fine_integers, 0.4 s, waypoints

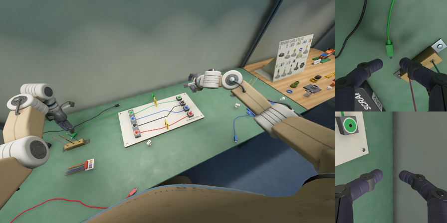R 634 -250 938, 77 5 -63, 63 9 77, 22, tips 0 -20 146, 0 19 146. L 477 456 841, -16 10 -98, -53 -85 0, 23, tips 0 20 146, 0 -19 147. Base. Camera 97 -13 1370, 61 -11 -78, -17 -99 0
63379,-24980,93753,15949,17905,8047,2248,0,-1992,14584,0,1916,14638,47665,45642,84147,-29515,8540,2856,2308,0,2026,14641,0,-1943,14691,0,0,0

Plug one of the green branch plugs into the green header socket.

63364,-24984,93761,15955,17904,8057,2277,0,-1962,14565,0,1947,14647,47110,46151,79442,-29939,7530,2836,2257,0,2020,14642,0,-1913,14706,9,-3,-1
